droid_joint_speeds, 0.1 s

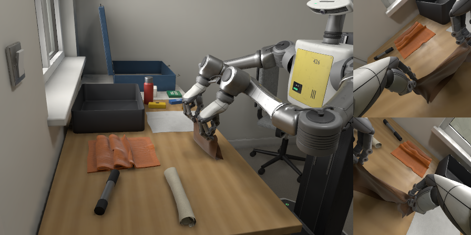R joints 57 45 -56 126 52 -99 79, 566 -109 101, -24 -1 -97, 97 4 -24, 0, tips 19 52 131, 28 63 136, 6 55 133, -11 47 60. L joints 62 45 -62 126 53 -96 84, 566 87 101, -23 1 -97, -97 3 23, 0, tips 20 -55 130, 27 -63 136, 5 -53 132, -11 -47 60. Torso joints 641. Base. Camera 953 1004 551, -24 -90 -36, -97 24 5

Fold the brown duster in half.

[0.06, -0.08, 0.00, -0.30, 0.20, 0.02, -0.16, 1.00, 0.010, 0.000, 0.000, 0.003, -0.016, -0.004, 0.000, 0.000, 0.000, 0.000, 0.000, 0.000, 0.00, -0.03, 0.06, -0.28, 0.22, 0.13, -0.20, 1.00, 0.000, 0.000, 0.000, 0.000, 0.000, 0.000, 0.000, 0.000, 0.000, 0.000, 0.000, 0.000, 0.000, 0.000, 0.000, 0.00]
